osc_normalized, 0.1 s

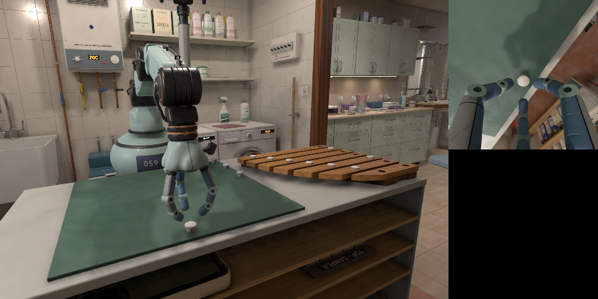R 706 -43 58, 4 0 -100, 100 -1 4, 39, tips 0 -27 147, 24 14 146, -23 14 147. Base. Camera 1193 -187 294, -88 42 -21, 43 90 -3

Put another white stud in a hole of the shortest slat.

[0.003, 0.000, -0.047, 0.000, 0.000, 0.000, 0.45, 0.000, 0.000, 0.000, 0.000, 0.000, 0.000, 0.000, 0.000, 0.000, 0.000, 0.000, 0.000]
